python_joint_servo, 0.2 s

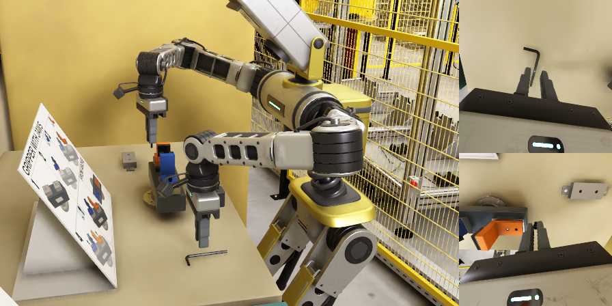R joints 106 45 -94 110 -77 94 -127, 408 -170 129, 0 0 -100, 20 -98 0, 9. L joints 116 62 -121 122 -83 77 55, 367 254 43, 0 0 -100, -2 -100 0, 20. Torso joints 360. Base. Camera 607 1196 611, -28 -89 -36, -96 29 3
right.servo_j([1.853, 0.791, -1.634, 1.914, -1.344, 1.635, -2.217])
right.gripper.move(0.009)
left.servo_j([2.031, 1.076, -2.117, 2.127, -1.457, 1.347, 0.964])
left.gripper.move(0.020)
torso.move(0.360)
base.move(0.000, 0.000, 0.000)

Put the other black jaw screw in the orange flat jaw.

right.servo_j([1.857, 0.722, -1.590, 1.915, -1.310, 1.661, -2.570])
right.gripper.move(0.000)
left.servo_j([2.031, 1.077, -2.117, 2.127, -1.456, 1.348, 0.964])
